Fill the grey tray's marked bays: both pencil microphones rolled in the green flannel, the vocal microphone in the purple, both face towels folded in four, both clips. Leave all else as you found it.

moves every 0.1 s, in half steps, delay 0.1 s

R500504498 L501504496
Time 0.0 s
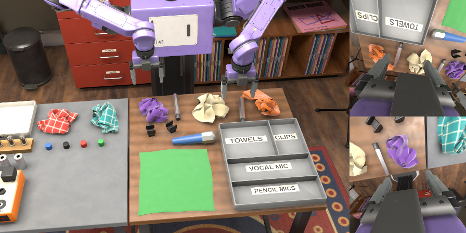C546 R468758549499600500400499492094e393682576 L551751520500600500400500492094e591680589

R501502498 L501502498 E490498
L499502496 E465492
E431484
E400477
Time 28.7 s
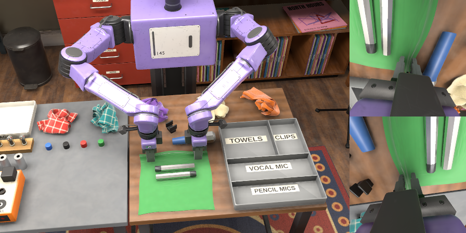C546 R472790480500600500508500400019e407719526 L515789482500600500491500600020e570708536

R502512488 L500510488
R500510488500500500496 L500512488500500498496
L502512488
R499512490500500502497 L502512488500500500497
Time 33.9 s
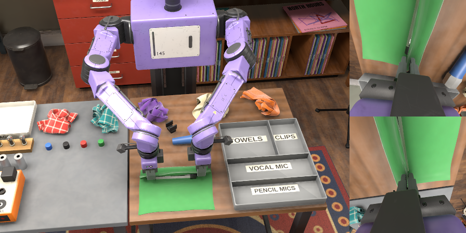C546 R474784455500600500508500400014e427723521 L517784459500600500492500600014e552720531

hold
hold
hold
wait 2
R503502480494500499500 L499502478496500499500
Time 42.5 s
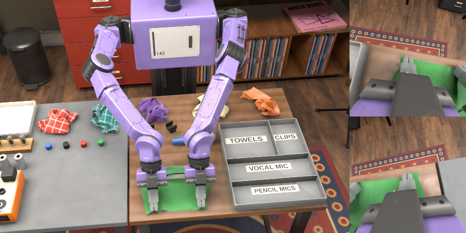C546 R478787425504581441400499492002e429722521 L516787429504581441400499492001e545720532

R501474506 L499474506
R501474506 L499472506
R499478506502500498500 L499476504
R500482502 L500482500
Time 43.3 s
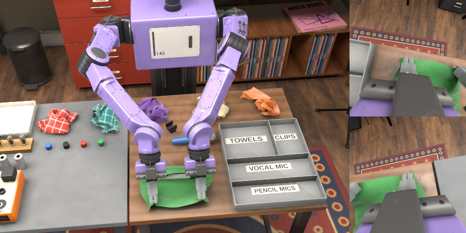C546 R478780428505581442400500492002e426716522 L516780432505581442400500491001e546712534

L499502494500502498500
hold
hold
hold
hold
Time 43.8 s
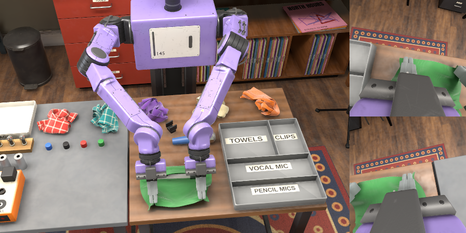C546 R478780428505581442400500492002e426716522 L516780432505581442400501492001e546712534

hold
L497504494
hold
hold
L497504494
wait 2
R502498500 L498498498
R501490504 L498490502
R500478512 L499478510500498502500
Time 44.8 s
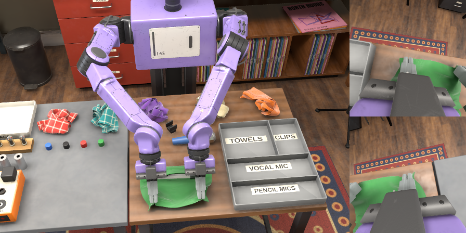C546 R478780429505581442400500492002e426716522 L516780432505581442400501492001e546711534

R499470520e463458517 L498470518
R498462526 L497464524
R498462530500500500500 L496462528
R498464532 L496464530
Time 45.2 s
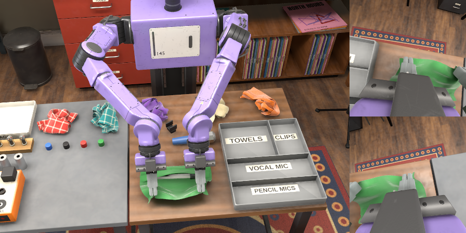C546 R478774433505581442400500492002e423712524 L516774436505581442400500491001e547705536

R497470534 L496468532
R497472536 L495472536
R497472540 L497474540e510432542
R496476544 L496476544
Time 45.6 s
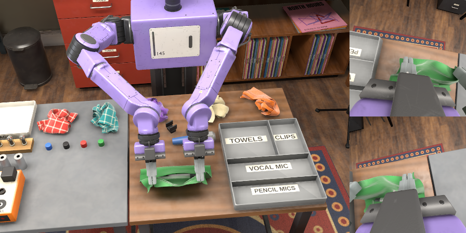C546 R477768439505581441400500492002e418706527 L515768442505581442400500491001e548696540

R498482546 L496482546
R498492546e464466527 L496490546
R496500546e464472525 L496500546
R496508546 L496508546
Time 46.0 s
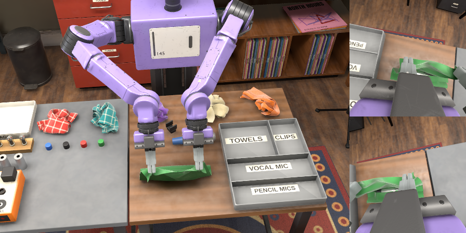C546 R476765448505581441400500492002e414700530 L515765450505581441400500491001e549688546

R496512548 L494514548
R498518548 L496516548
R498520548 L496520548
R498524546 L496522546
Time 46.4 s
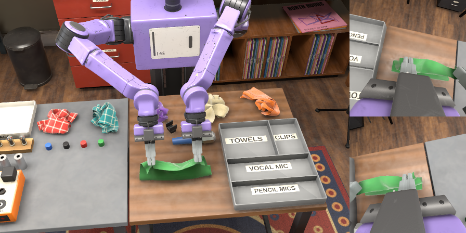C546 R476767456505581441400500492002e410698533 L514766459505581441400500491001e547682551

R496526544e475486521 L494526542e478466541
R497530540e476490517 L497530540e475472539
R497536538e478494513 L497536540e471476536
R497540536 L497540536e472480530
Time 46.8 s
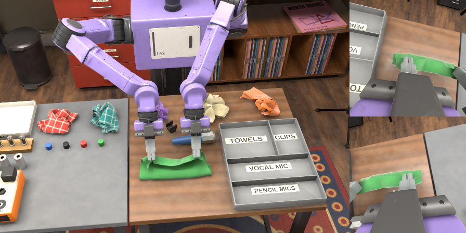C546 R475771464505581442400500492002e407696535 L513770467505581442400500491001e544678555

R497542534 L498542532e476486525
R498544528 L496544528e481490518
R499546524 L497546524e482494514
R500542518 L496542518e482494512
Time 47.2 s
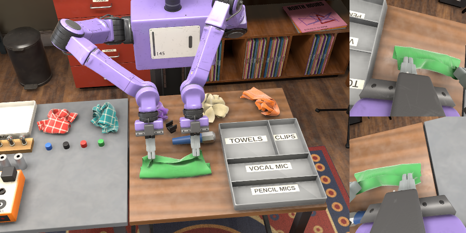C546 R474777470505581441400500492002e405697535 L513777473505581442400500491001e540678557

R500536512 L498536512e482494514
R501524506 L499522506e486492514
L500514502
hold
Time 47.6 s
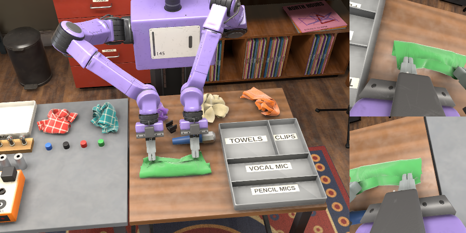C546 R474782472505581442400500492002e406699534 L512782475505581442400500491001e538679556

hold
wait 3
R500502498 L498500498
hold
hold
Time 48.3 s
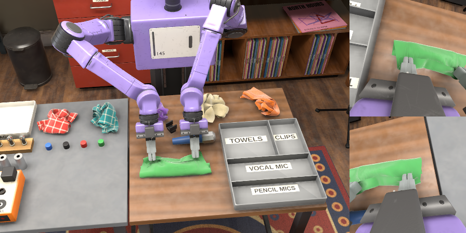C546 R474783472505581442400500492002e406699534 L512782475505581442400500491001e538679556

hold
R500504498500500500518 L499502496500500500519
hold
hold
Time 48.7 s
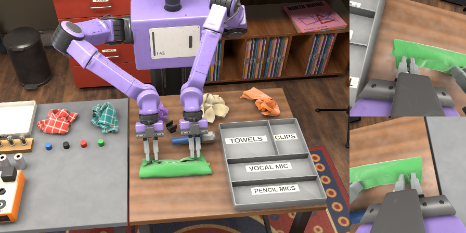C546 R474783473505581442400500492019e406699534 L512782475505581442400500491010e538679556

hold
hold
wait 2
R495482505508500501508 L501484510508506497513
R490462515518500502512 L501464522517514492520
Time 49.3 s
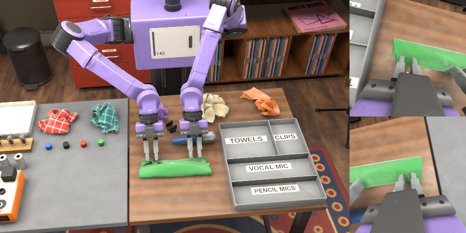C546 R474783473505581442400500492020e406699534 L512782475505581442400500491020e538679556

R485450524524500503500 L501456522524522489500
R482454528526498503503 L500460516524530487506
R472462527526498503500 L497470504524534487500
R463470521524498501500 L494476497522536487504
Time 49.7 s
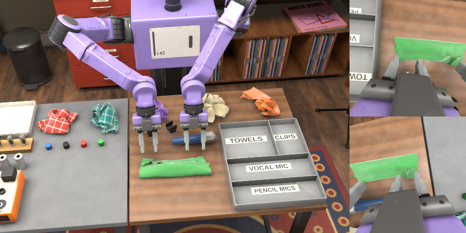C546 R472775476504587451400500492035e403695538 L513776479504587450400506502046e552678555

R455474520522500501500e453494536 L493480493520538487500
R451476522522500501504e451498536 L493480491520540487504
R447478521520500503500e450500538 L491482491520540487500
R445480519520500503500 L491486489520540487503
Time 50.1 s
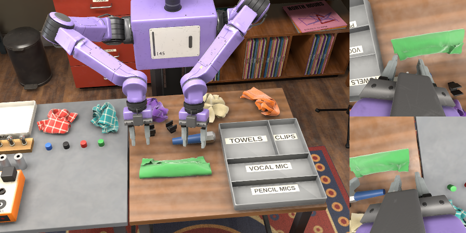C546 R464770481503593464400500491039e396695542 L511771479501592462405513528054e562682551

R447484519518500502500 L492490487520540487500
R449484519518500502500 L492494487520540489503
R455486520516500502500 L492496487520538489500
R461488521516500502500 L490498486518536488503e500522484
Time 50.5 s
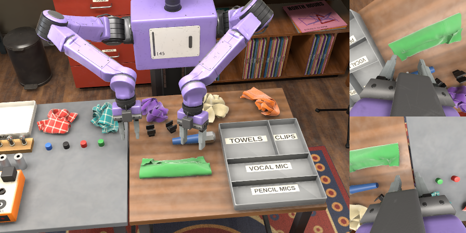C546 R455766485503596474400500491039e390695547 L510769477500596473415515551060e564687546

R467490522514500502500 L488500486515538490500
R470492524514500502500 L486502484513538494500
R474492527514500502500 L484504482511540495500
R476494529514500502500 L481504479511542495505
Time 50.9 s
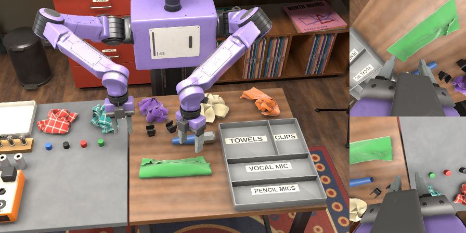C546 R449764489502598481400500491039e386695550 L508768475501598481430514570063e564693542

R478494531514502502500e472504530 L477504477511544495500
R478494531512502502500 L475504476512544498500
R478494531512500502500 L473504476512544498500
R480494532512500502500 L475504474510542497504
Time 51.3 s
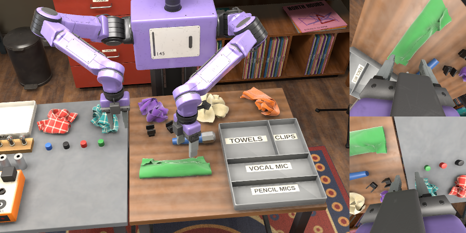C546 R445762495501599488400500491039e383696553 L504768472499599488450510586068e560700538

R482494532512500502500 L473504474510540497500
R484496530510500501500 L475504474508538497500
R484496526510500501500 L475504474508536497500
R485498524510500501500 L477502475508532497503
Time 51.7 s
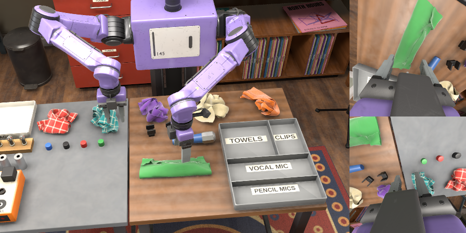C546 R442761500500600494400500491039e380696557 L501768469499600494469505595072e553707535

R489498521 L479502477506528497500
R490498517506500501500 L481502479505522497500
R494500511 L484502482502516498500
R495500507504500501500 L488502484502510500500
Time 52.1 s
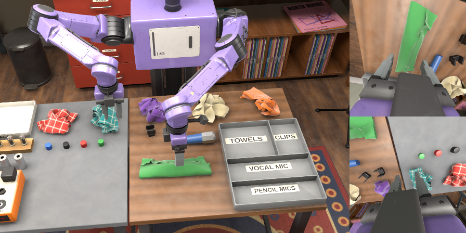C546 R439760504500600498400500491039e379697559 L497768466500600499488501599075e544713534

L494502487502506500500
hold
hold
hold
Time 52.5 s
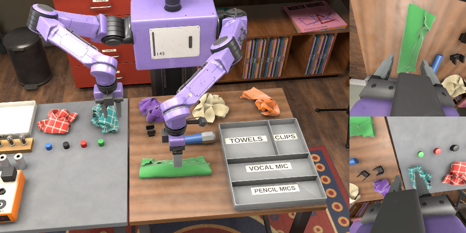C546 R439760506500600500400500491039e378697560 L496768465500600500491500600075e540716534

L497506490500500500496
L496510487
L496518483500502500494
L494524481
L495530477500502500494
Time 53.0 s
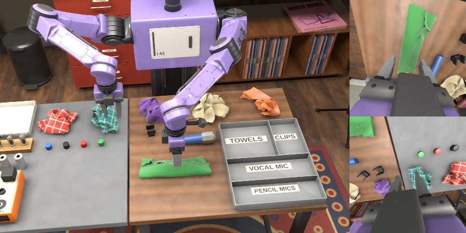C546 R439760506500600500400500491039e378697560 L496769465500600500492500600065e539717534

L493534477
L493536477500502500494
L493538479
L494538481498500500494
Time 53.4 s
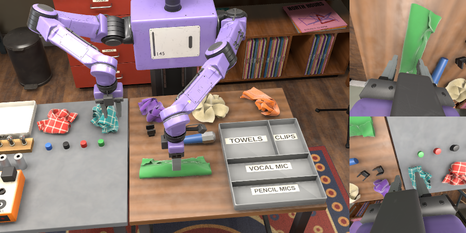C546 R439760505500600500400500491039e378697560 L495774463500600500493500600053e536722534

L496538485
L495536489
L497534494500500500510
L496534499
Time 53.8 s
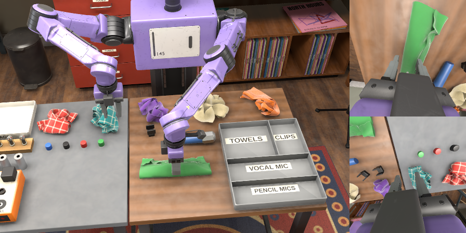C546 R439760505500600500400500491039e378697560 L495780462500600499493501600047e535724534

L497534506502500498518
L497530510e547476496
L496526514502500500515e545472494
L496520516e547468494
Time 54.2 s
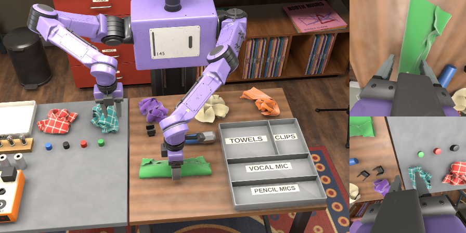C546 R439760505500600500400500491039e378696560 L495786464500600500493500600071e538724533

L496514516
L499508510
hold
L498504498
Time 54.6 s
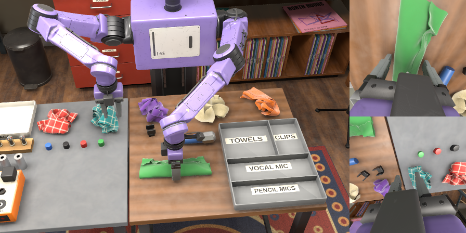C546 R439760505500600500400500491039e378696560 L495788467500600500493500600086e543722532

hold
hold
L497496494
L497488492500502500495
L497480490
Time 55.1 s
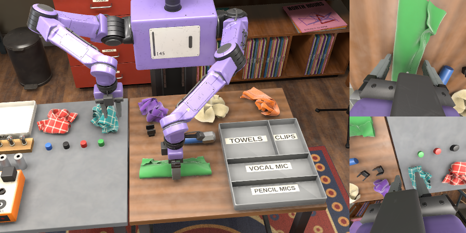C546 R439760505500600500400500491039e378696560 L495788468500600500493500600086e544721532

L500476488500502500494
L499480478
L498488469500500500494
L498500471
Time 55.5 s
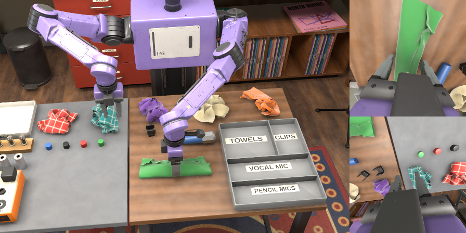C546 R439760506500600500400500491039e378696560 L495784467500600500494500600075e543720532

L499508478
L498520486
L497526490
L497530492
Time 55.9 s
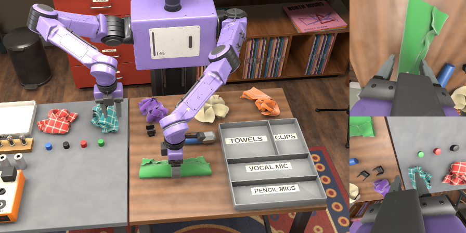C546 R439760506500600500400500491039e378696560 L495784464500600500494500600069e539724533

L497528492
hold
hold
L497504492500500500494
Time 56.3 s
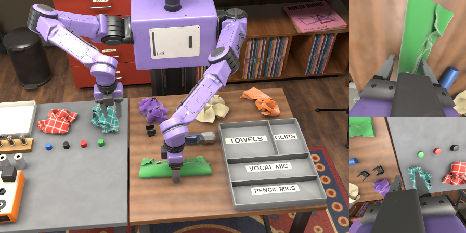C546 R439760505500600500400500491039e378696560 L495788464500600500494500600069e539725533

hold
L497504492500500500494
hold
hold
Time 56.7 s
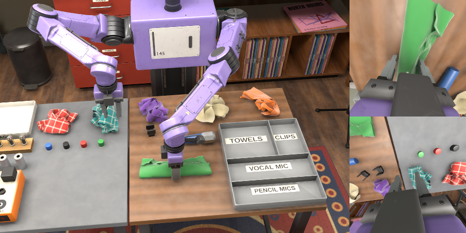C546 R439760505500600500400500491039e378696560 L495788464500600500494500600057e539725533

hold
hold
hold
L499504492
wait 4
L497506492
hold
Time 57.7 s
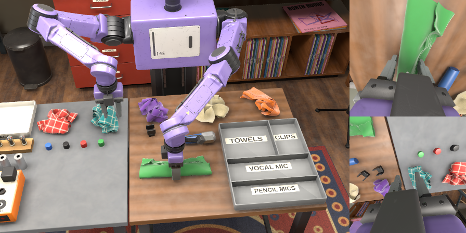C546 R439760506500600500400500491039e378696560 L495788464500600500494500600057e539725533

L497508492
L497508492
L499508492
L499508492500500500504
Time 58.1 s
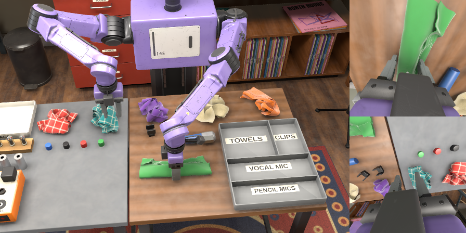C546 R439760506500600500400500491039e378696560 L495789464500600500494500600057e539725533

L499508494
L498508498500500500505
L498508500
L498508502502500500505
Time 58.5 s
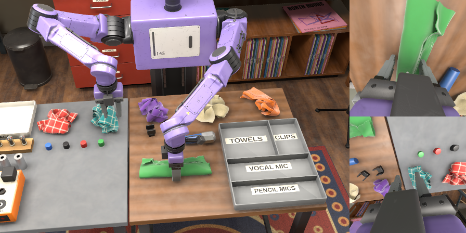C546 R439760506500600500400500491039e378696560 L495789465500600499494500600066e540725532

L498506502
L497506504500500498505
L497506504
L497506504500500500504
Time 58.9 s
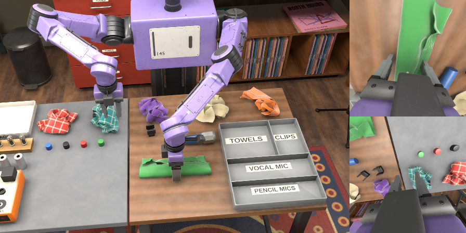C546 R439760505500600500400500491039e378696560 L495789466500600500494500600075e542724532

L498506502
L498506502500500500505
L498506502
L497506504500500500505
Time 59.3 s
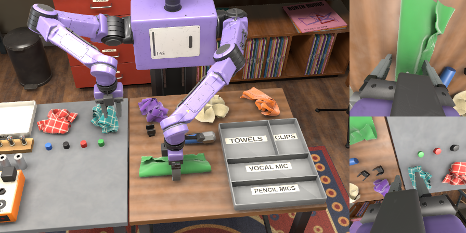C546 R439760506500600500400500491039e378696560 L495789468500600500494500600084e543722532

L497506504
L497506504500500500505
L498506502
L498506502
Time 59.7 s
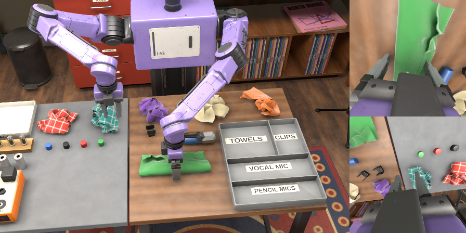C546 R439760506500600500400500491039e378696560 L495789469500600500494500600094e545721532

hold
hold
L499506496
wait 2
L499502494
L499498494500498500500
